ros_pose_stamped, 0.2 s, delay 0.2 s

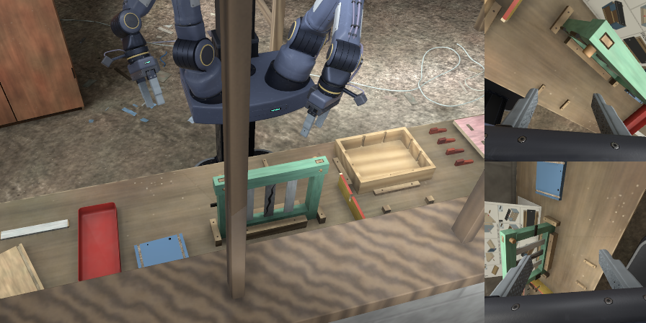R 316 -366 307, 58 16 -80, -75 -28 -60, 88. L 509 42 280, 4 -27 -96, 57 -78 24, 71. Base. Camera 1387 -418 1143, -67 20 -72, 27 96 1
right_pose: {position: {x: 0.3159, y: -0.3664, z: 0.3071}, orientation: {x: -0.775, y: 0.545, z: -0.201, w: 0.247}}
right_gripper: {position: 0.0876}
left_pose: {position: {x: 0.5090, y: 0.0417, z: 0.2802}, orientation: {x: 0.944, y: 0.300, z: -0.024, w: 0.136}}
left_gripper: {position: 0.0708}
base: {forward: 0.0000, left: 0.0000, turn_left: 0.000}

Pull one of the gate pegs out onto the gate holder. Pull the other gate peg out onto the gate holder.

right_pose: {position: {x: 0.3453, y: -0.3534, z: 0.3025}, orientation: {x: -0.859, y: 0.426, z: -0.211, w: 0.188}}
right_gripper: {position: 0.0846}
left_pose: {position: {x: 0.5151, y: 0.0372, z: 0.2798}, orientation: {x: 0.969, y: 0.223, z: 0.041, w: 0.102}}
left_gripper: {position: 0.0608}
base: {forward: 0.0001, left: -0.0001, turn_left: 0.000}
